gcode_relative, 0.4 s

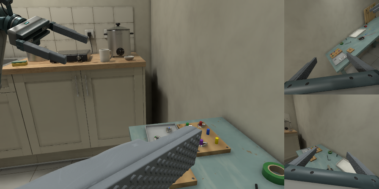R 628 -112 1098, 72 66 -22, 66 -75 -6, 128. L 436 483 1113, 90 -25 -36, -38 -86 -33, 128. Camera 543 -151 1172, 15 93 -34, 99 -17 -2

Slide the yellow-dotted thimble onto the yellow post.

T2 G91 G1 X17.7 Y-8.3 Z-6.2 A-0.9 B0.8 C0.5 S80.7
